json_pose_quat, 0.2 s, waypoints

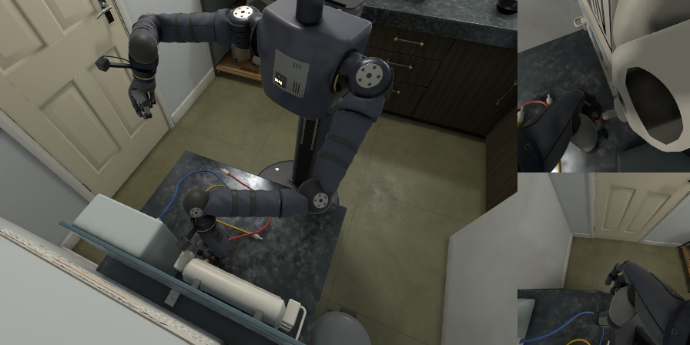R 491 -275 255, 34 38 -86, -4 -91 -42, 20, tips 17 23 106, 17 71 108, 6 44 74, -10 40 66, -21 39 59. L 644 116 43, 45 -25 -86, 32 -85 42, 0, tips 15 -42 104, 18 -59 107, 7 -45 63, -10 -42 56, -22 -42 51. Base. Camera 697 414 855, -40 -39 -83, -66 75 -4
{"right": {"position": [0.491, -0.275, 0.255], "rotation": [0.209, -0.962, 0.059, -0.166], "gripper": 0.020, "thumb": [0.017, 0.023, 0.106], "index": [0.017, 0.071, 0.108], "middle": [0.006, 0.044, 0.074], "ring": [-0.010, 0.040, 0.066], "little": [-0.021, 0.039, 0.059]}, "left": {"position": [0.644, 0.116, 0.043], "rotation": [0.180, 0.940, 0.209, 0.200], "gripper": 0.000, "thumb": [0.015, -0.042, 0.104], "index": [0.018, -0.059, 0.107], "middle": [0.007, -0.045, 0.063], "ring": [-0.010, -0.042, 0.056], "little": [-0.022, -0.042, 0.051]}, "base": [0.000, 0.000, 0.000]}

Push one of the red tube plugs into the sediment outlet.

{"right": {"rotation": [0.208, -0.962, 0.059, -0.166], "thumb": [0.017, 0.023, 0.107], "ring": [-0.010, 0.040, 0.065], "little": [-0.021, 0.038, 0.059]}, "left": {"position": [0.640, 0.118, 0.045], "rotation": [0.185, 0.944, 0.182, 0.204], "thumb": [0.022, -0.064, 0.085], "index": [0.025, -0.030, 0.086], "ring": [-0.010, -0.042, 0.057], "little": [-0.021, -0.041, 0.051]}}
